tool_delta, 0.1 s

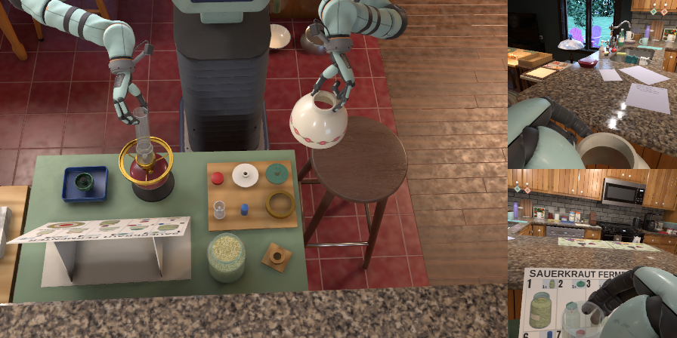R -245 1095 707, 51 73 -45, -47 -20 -86, 31, tips 13 17 104, 18 61 105, 4 61 105. L 213 966 677, -48 70 -53, -75 0 67, 34, tips 13 -7 105, 13 -68 105, 5 -38 52. Base. Camera 1432, 4 89 45, 100 -4 0

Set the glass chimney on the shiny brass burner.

R497504503504500503485t502521494i500486496m501493498 L500500499500500500485t503471495i502528493m500500500 B500500500
